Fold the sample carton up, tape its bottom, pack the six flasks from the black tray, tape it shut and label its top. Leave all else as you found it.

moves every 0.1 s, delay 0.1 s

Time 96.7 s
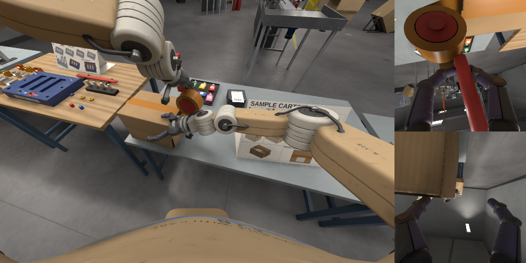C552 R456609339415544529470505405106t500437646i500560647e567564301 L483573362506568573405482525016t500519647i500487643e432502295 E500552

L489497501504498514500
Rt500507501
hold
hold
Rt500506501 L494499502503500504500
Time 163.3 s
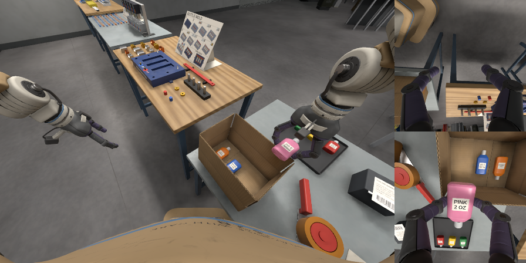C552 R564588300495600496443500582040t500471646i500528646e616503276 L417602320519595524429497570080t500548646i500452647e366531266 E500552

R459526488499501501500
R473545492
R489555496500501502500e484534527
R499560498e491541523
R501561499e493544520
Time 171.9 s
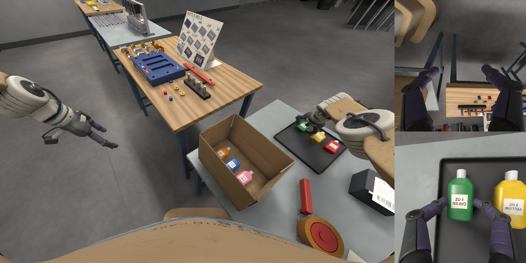C552 R647643368527589538556517419041t500471646i500529646e600563294 L416602320519595524429497570080t500548646i500452647e366531266 E500552

R499473496e527461497
R490459494
R475457488498500501500
R461460483497500501500
R453466480496500501500
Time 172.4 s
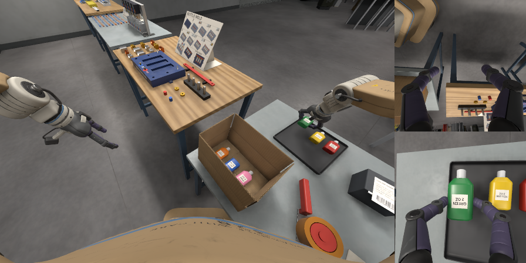C552 R640628365527589537556517419041t500471646i500529646e614544290 L416602320519595524429497570080t500548646i500452647e365531266 E500552

R450470479496500501500
R450472479496500502500
R450472479496500502500
R449472479495500501500e485477509
R449472479495500501500e480476512
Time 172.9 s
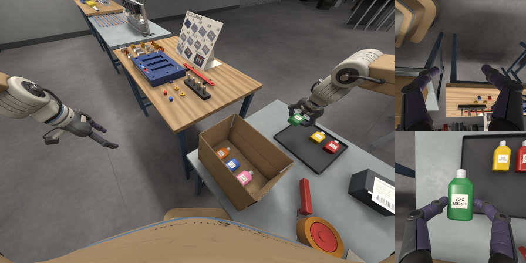C552 R610611353525591532556513418041t500471646i500529646e617528287 L416602320519595524429497570080t500548646i500452647e366531266 E500552

R449471479495501501500e476470511
R449472479495501502500e470465511
R449472478495501501500e464462510
R450472478495501501500e462463507
R450472479495500501500e460464503
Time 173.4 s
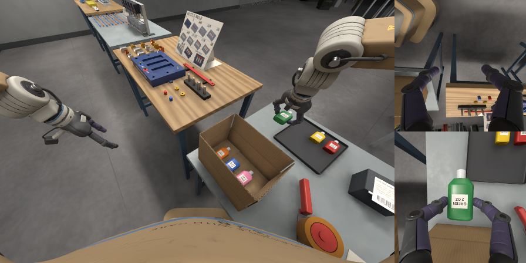C552 R586598344524593527556510418041t500471646i500529646e606514290 L417602320519595524429497570080t500548646i500452647e366531266 E500552

R460477482496500501500e466472501
R481488490
R495496497
hold
hold
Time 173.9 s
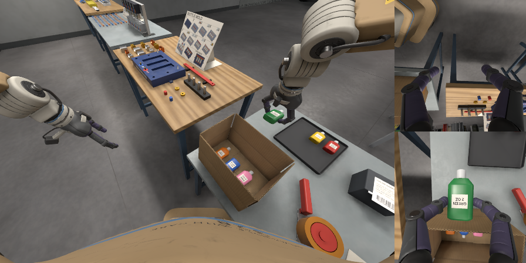C552 R572591338523595523556507418041t500471646i500529646e594502291 L417602320519595524429497570080t500548646i500452647e366531266 E500552

R475497489498500501500e480495504
R450494479496500501500e460488505
R440493476496500501500e453489505
R440494476496500501500e452491502
R441500476496500502500e450494500
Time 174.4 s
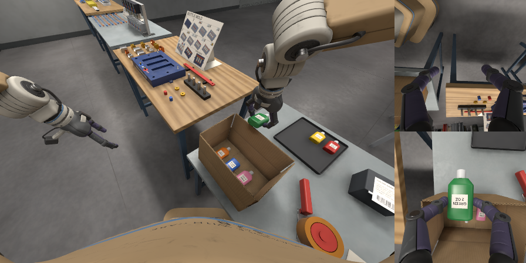C552 R549589329521596518556503417041t500471646i500529646e576497292 L417602320519595524429497570080t500548646i500452647e366531266 E500552

R448508478496500502500
R464529484
R484551492498500501500
R496561498
R501563499
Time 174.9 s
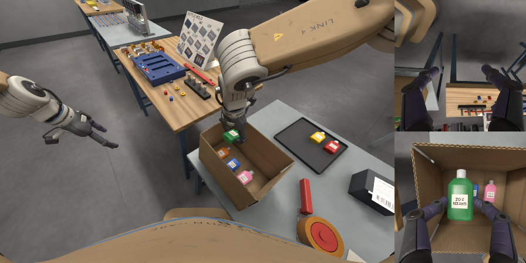C552 R532604323520597513556500417041t500471646i500529646e562504296 L417602320519595524429497570080t500548646i500452647e367531266 E500552

R502562499
R501558499
R501544499
R502527499e499525504
R502512500e500514502
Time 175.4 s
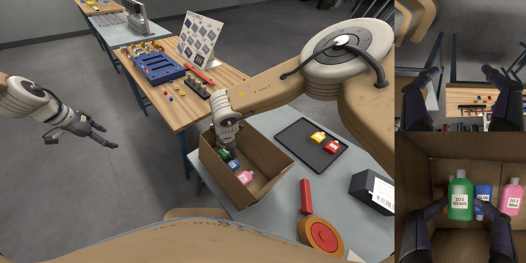C552 R532634322520597513556500417041t500471645i500529646e556529303 L417602320519595524429497570080t500548646i500452647e366531266 E500552

R502503500501500500500t500509498i500484496e501508501
R502500499t500503500i500495499e499504500
Rt500499500i500501500
Rt500497500i500503500
Rt500495500i500505500
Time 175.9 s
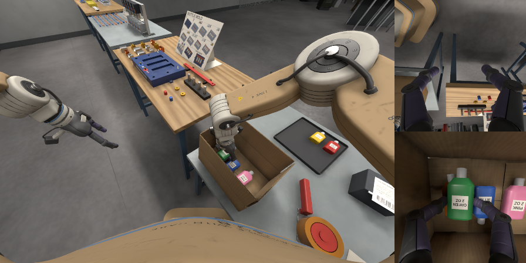C552 R532636323520597514556500417045t500469646i500531646e557531303 L417602320519595524429497570080t500548646i500452647e366531266 E500552

hold
hold
hold
Rt500499500
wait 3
R501482499
R501463499
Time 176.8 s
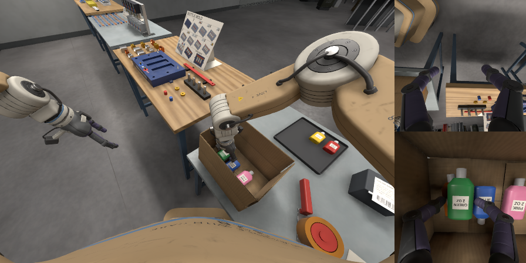C552 R532636323520597514556500417053t500465646i500535646e557531303 L417602320519595524429497570080t500548646i500452647e366531266 E500552

R501447499
R501437498
R501432498
R502431500500502501500t500498500i500502500e507452480
R503439508500510505500e510461481
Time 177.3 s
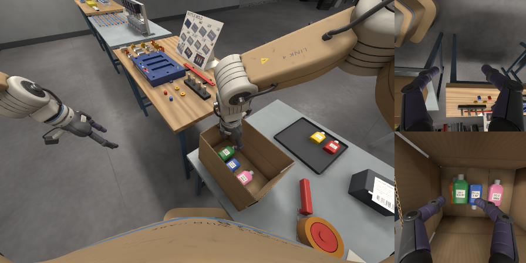C552 R532604323519597515556501417053t500465646i500535646e563506297 L417602320519595524429497570080t500548646i500452647e366531266 E500552

R504449517501519509500i500502500
R506465524502525512500
R508479527503528513500
R511486527503530514500
R514490526503530513500
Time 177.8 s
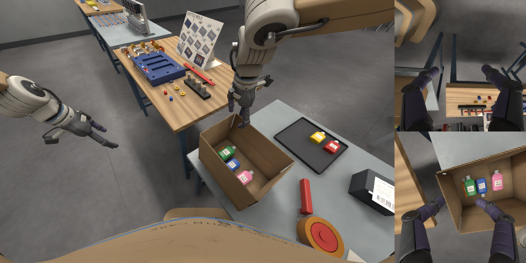C552 R534584333508599513523511403057t500463646i500537646e572499293 L417602320519595524429497570080t500548646i500452647e366531266 E500552

R518494524503529512500
R522496524502530512500
R526500522502529511500
R530503521502529510500
R534507520502530510500
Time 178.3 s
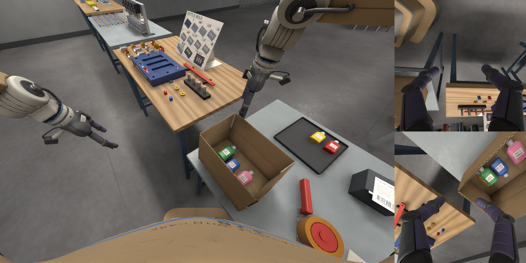C552 R543582347493598517465513407057t500463646i500537646e585505295 L417602320519595524429497570080t500548646i500452647e366531266 E500552

R538510518501530509500
R541512516501530509500
R543514514501531508500
R548517512501531507500e524516495
R551520510501531507500e525517493
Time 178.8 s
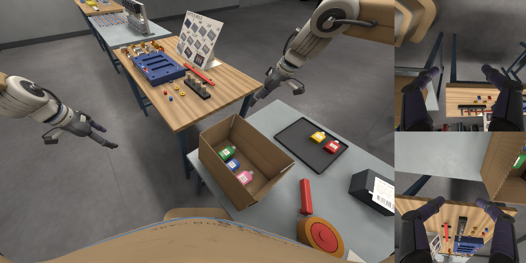C552 R566589358488596525415503447057t500463646i500537646e602515293 L417602320519595524429497570080t500548646i500452647e366531266 E500552

R553521508501531507500e524520493
R556523507501532506500e521521493
R557523505501532505500e519520492
R559522502501532505500e518519491
R560521499502531504500e516517491
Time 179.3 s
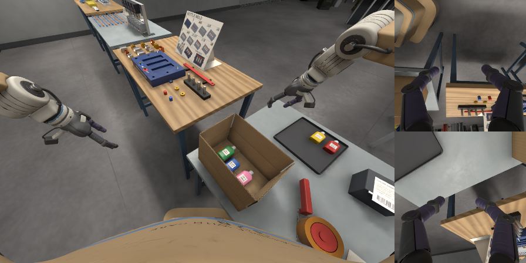C552 R593601362493595531400493498057t500463646i500537646e612524289 L416602320519595524429497570080t500548646i500452647e366531266 E500552

R562522496502532503500
R561521494502532503500
R562520492502532502500
R563518487502532501500
R563515483503532500500
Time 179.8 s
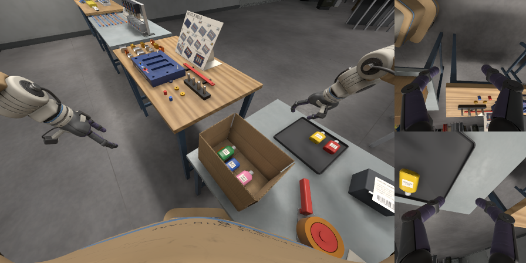C552 R626613361506594534417485554057t500463646i500537646e620533284 L416601320519595524429497570080t500548646i500452647e366531266 E500552

R563514482503532499500
R559513483503529499500
R534507489502517499500
R512501495501507499500
hold
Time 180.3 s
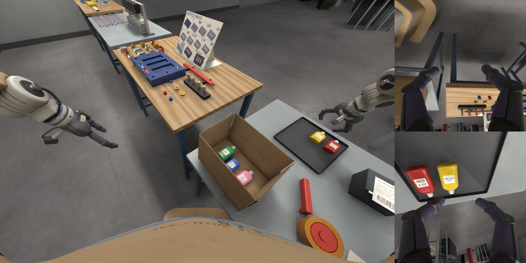C552 R657620353522593530455482587057t500463646i500537646e622540283 L416601320519595524429496570080t500548646i500452647e365531266 E500552

hold
hold
hold
R498498499
R497498499
hold
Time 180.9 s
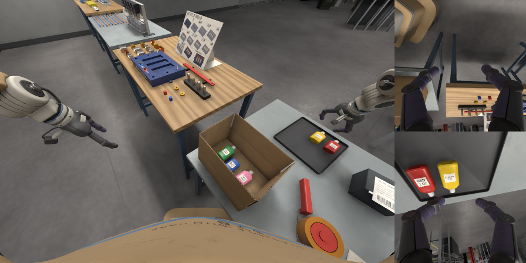C552 R657620354523592531455482588057t500463646i500537646e622540283 L416602320519595524429497570080t500548646i500452647e366531266 E500552

hold
hold
R501516494500497500500
R502534490500494500500
R503538490500493500500
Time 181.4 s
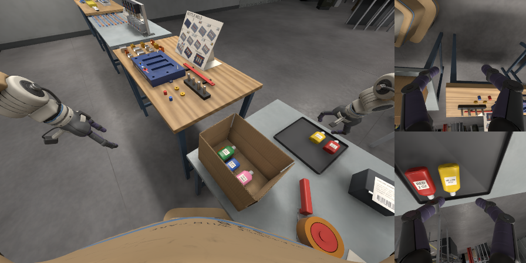C552 R657625352522593531453483586057t500463646i500537646e622542282 L416602320519595524429497570080t500548646i500452647e366531266 E500552

R503535492500495500500
R501528495500497500500
R499521497
R499511498
R499505498t500505500i500495500
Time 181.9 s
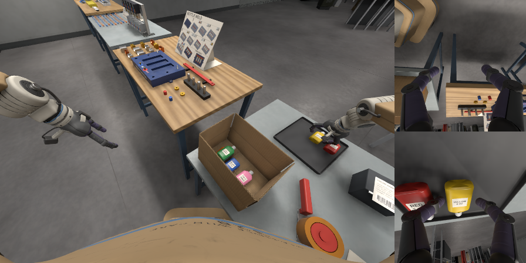C552 R658642350520593532447483583057t500463646i500537646e619554283 L416602320519595524429497570080t500548646i500452647e366531266 E500552

hold
Rt500505500i500495500
R499499499t500505500i500495500
Rt500505500i500495500
Rt500504500i500495500
